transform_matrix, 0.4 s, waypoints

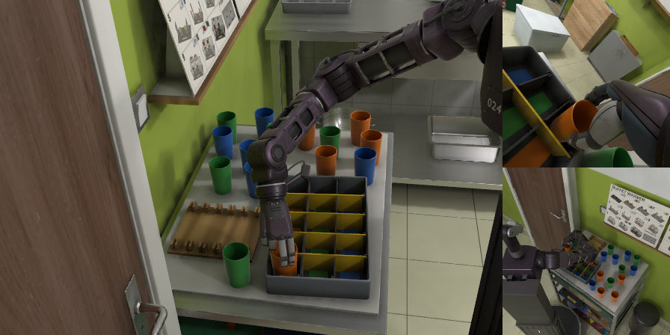R 481 -169 99, 0 0 -100, 31 95 0, 47, tips 13 9 105, 20 68 105, 5 69 105, -8 36 47, -18 35 42. Base. Camera 853 617 934, -30 -76 -58, -91 42 -7
matrix: -0.952 0.307 0.003 0.481 0.307 0.952 0.001 -0.169 -0.003 0.002 -1.000 0.099; gripper: 0.047; thumb: 0.013 0.009 0.105; index: 0.020 0.068 0.105; middle: 0.005 0.069 0.105; ring: -0.008 0.036 0.047; little: -0.018 0.035 0.042
base: 0.000 0.000 0.000

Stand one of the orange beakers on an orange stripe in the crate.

matrix: -0.952 0.306 0.004 0.481 0.306 0.952 -0.010 -0.168 -0.007 -0.009 -1.000 0.094; gripper: 0.032; thumb: 0.014 0.025 0.102; index: 0.020 0.060 0.104; middle: 0.005 0.061 0.103; ring: -0.009 0.035 0.047
